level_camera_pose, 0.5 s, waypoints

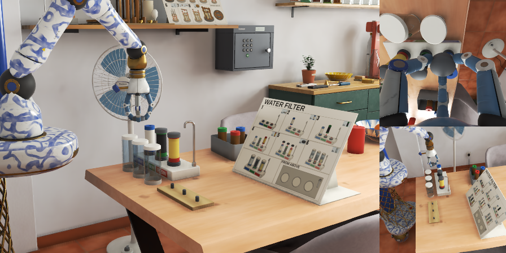R -193 325 1757, 0 100 0, -6 0 100, 42, tips 0 -28 146, 25 14 146, -25 14 146. Base. Camera 519, 0 20 98, 100 0 0
R452581689500600500494500600042t500500500i500500500m500500500 B500500500

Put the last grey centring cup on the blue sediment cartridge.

R460585701501600500489501599027t500511496i486492495m515492494
